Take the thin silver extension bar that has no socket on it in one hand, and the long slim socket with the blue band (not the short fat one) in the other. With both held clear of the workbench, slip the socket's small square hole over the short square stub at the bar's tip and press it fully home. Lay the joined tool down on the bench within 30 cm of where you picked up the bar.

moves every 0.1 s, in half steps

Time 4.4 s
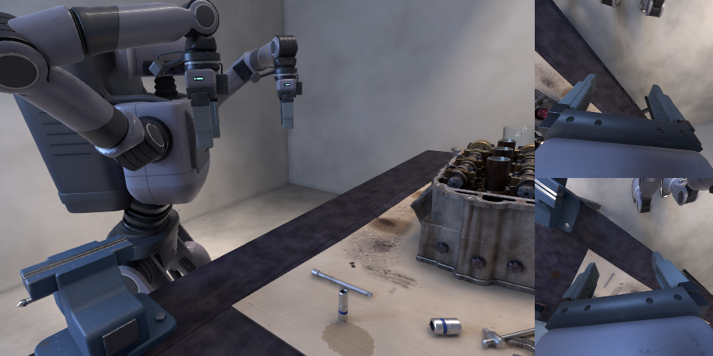C517 R468525407501600501497499600094e409485369 L510530490499600499498500600094e480484555

hold
R505504493500506500500
R517512485500516500491
R534524470500532500500
R550534453500548500484
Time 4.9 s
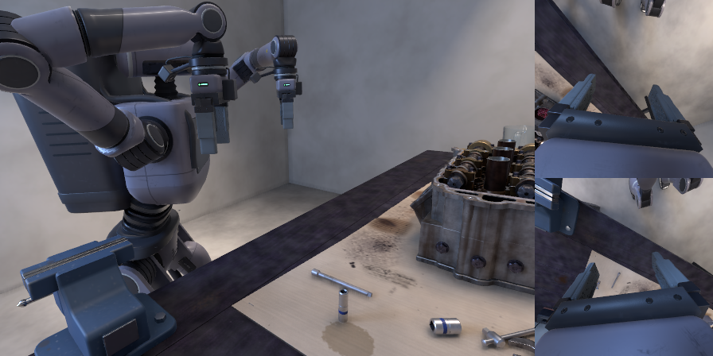C517 R473528403501600501514499599094e410485368 L510530490499600499498501600094e480484555

R561542441500558502500e522488504
R566546435502564500478e529486506
R568546436500566500500e538486505
R568548434500566500492e546486505
R568548434500566500500
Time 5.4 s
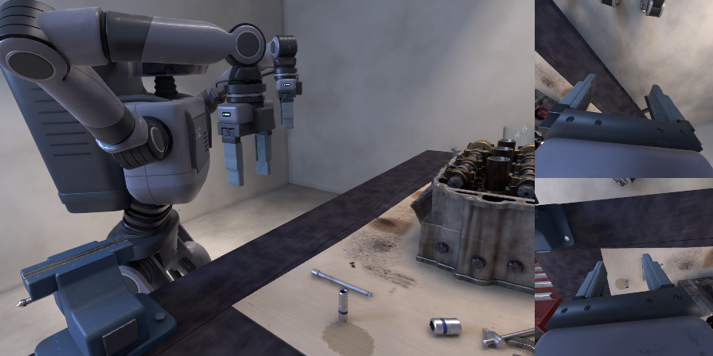C517 R490540386500600502566499575064e419482369 L510530490499600499498501600094e480484555

R570548434500568500494
R570548436498566500500
R570548436500566500493
R568548434500566500500
R568546434500566500494
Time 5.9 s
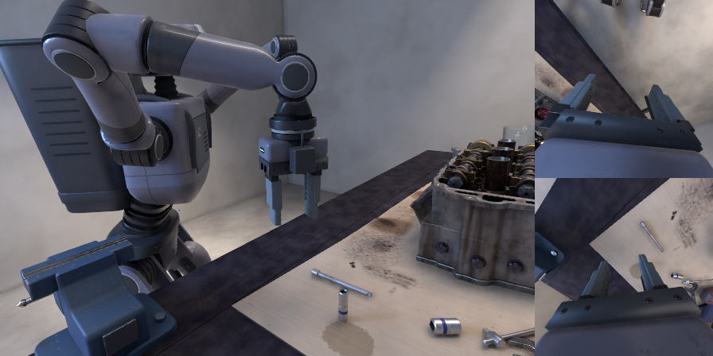C517 R508552368499600502597500525045e436482370 L510530490499600499498501600094e480484555

R570546436500566500500e579516512
R567544440500564500497
R557538450498552500500
R542528463498538498500
R524514480500522498500
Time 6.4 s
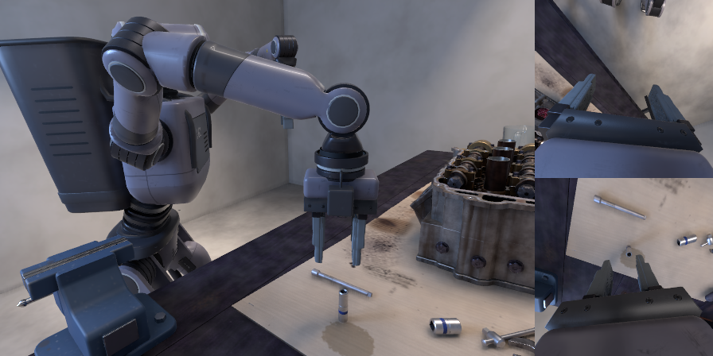C517 R522562355500600503598500479042e454488372 L510530490499600499498501600094e480484555

R510504492
hold
hold
R500502500
R502510500
R502518500
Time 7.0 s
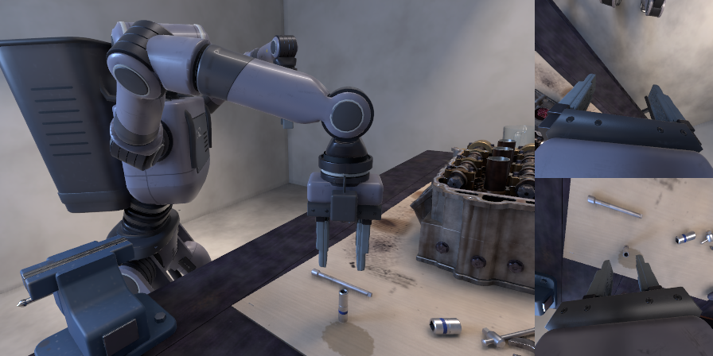C517 R523563355501600503598500478042e456489372 L510530490499600499498501600094e480484555

R502530498
R502540498
R502544498
R502542498
R502534498500500498500
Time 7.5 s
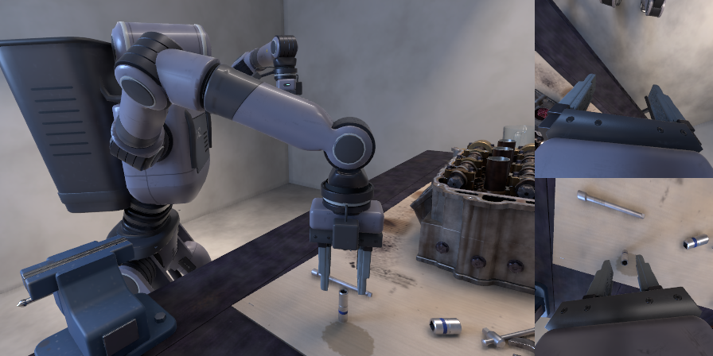C517 R523573354500600503598500478042e458493371 L510530490499600499498501600094e480484555

R502526498
R502514500
hold
hold
hold
R498502500500500500484
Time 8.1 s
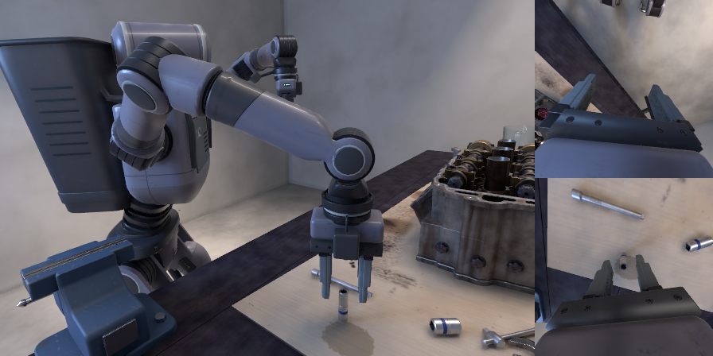C517 R524576354501600503598500478042e459495371 L510530490499600499498501600094e480484555

R498504500500500500460
R498504498500500500460
R500502498500500502460
hold
hold
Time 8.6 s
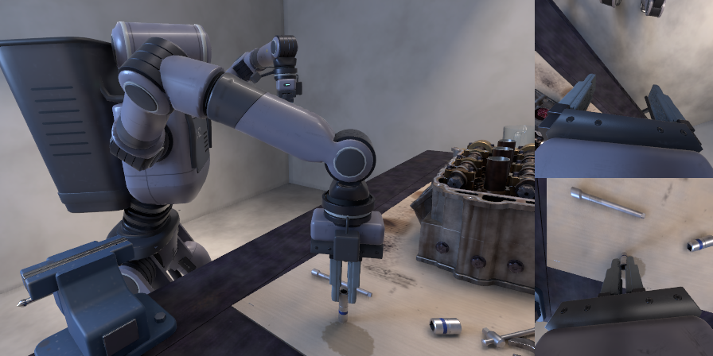C517 R524577354500600503598500478012e459495371 L510530490499600499498501600094e480484555

hold
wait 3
R499486504500502500500 L500506488497508495497
R497472514502506500500 L501512474492516490489
R493458537505514507500 L501522455483528482500
R486454562509524514500 L500528439476538477480
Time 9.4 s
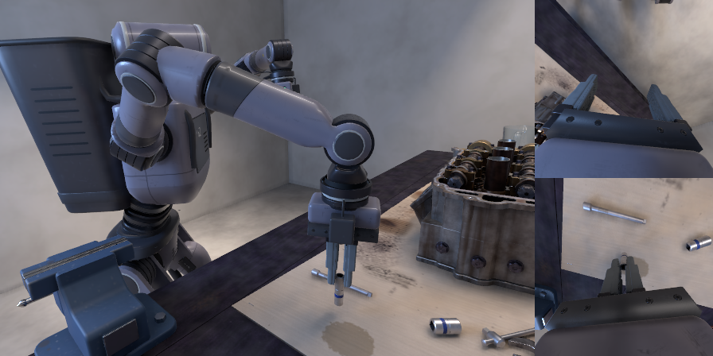C517 R523570359498600505596504471012e458492372 L510533483508599490513509599075e481485555

R483460588514534521500 L501532431475546473500
R477468608517542526500e505484517 L501532425473548470492
R477472616517544528500e503496507 L499532422473548470500
R477472616517544526500e500500500 L497532422473548470492
R477474616519546526500e500502498 L495532424473548470500
